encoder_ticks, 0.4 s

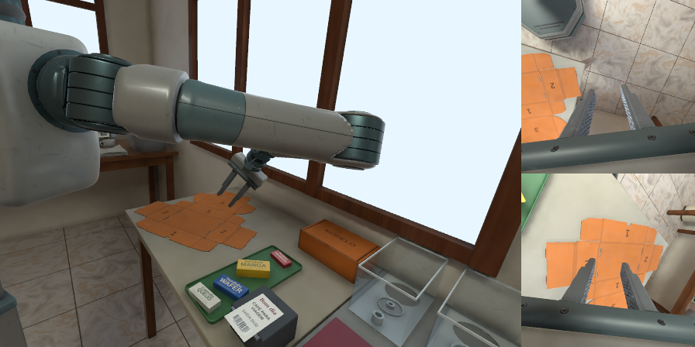R joints 78 63 -96 118 101 -52 46, 495 -210 192, -1 55 -83, 1 83 55, 46. L joints 110 69 -105 113 98 -91 42, 516 427 336, -1 0 -100, 0 100 0, 46. Torso joints 778. Base. Camera -207 -639 556, 87 38 -31, 42 -91 7
2935,2769,961,3393,3192,1456,2576,46,3296,2837,858,3328,3162,1010,2531,46,778,0,0,2048

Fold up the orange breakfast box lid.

2747,2693,1049,3207,3434,1574,2244,0,3214,2728,829,3292,3117,1117,2599,0,780,0,0,2048
